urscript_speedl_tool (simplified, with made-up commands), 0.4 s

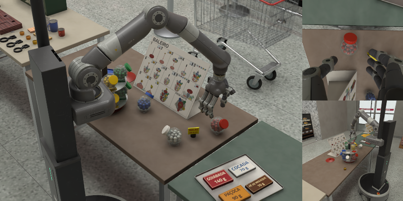R 311 1342 1831, -3 100 -2, -77 -4 -64, 90, tips 0 -58 176, 30 56 178, 0 56 178, -30 56 178. Base. Camera 1493, -1 58 82, 100 1 0

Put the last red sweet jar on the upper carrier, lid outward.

speedl(in_tool([0.038, -0.029, 0.022, -0.01, 0.00, 0.23]), a=5)
rq_move(104)
set_thumb([0.000, 0.000, 0.000])
set_index([0.000, 0.000, 0.000])
set_middle([0.000, 0.000, 0.000])
set_ring([0.000, 0.000, 0.000])
set_base([0.000, 0.000, 0.000])
